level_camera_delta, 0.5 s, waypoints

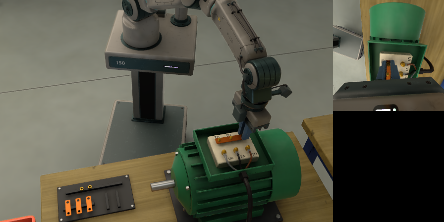R 237 839 688, -2 100 0, 38 1 -93, 10. Camera 1128, 2 74 67, 100 -3 0

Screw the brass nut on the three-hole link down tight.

R499500499496626500490
